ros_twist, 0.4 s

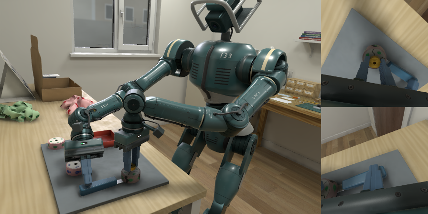R 682 -27 849, 33 72 -61, 91 -42 0, 0. L 551 11 865, 1 0 -100, 99 11 1, 24. Base. Camera 1001 489 1272, -73 -61 -31, -66 75 8

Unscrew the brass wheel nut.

right_twist: {linear: {x: 0.001, y: 0.001, z: 0.045}, angular: {x: 0.00, y: 0.00, z: 0.00}}
right_gripper: {position: 0.000}
left_twist: {linear: {x: 0.000, y: 0.001, z: 0.028}, angular: {x: 0.00, y: 0.00, z: 0.00}}
left_gripper: {position: 0.000}
cmd_vel: {linear: {x: 0.000, y: 0.000}, angular: {z: 0.000}}
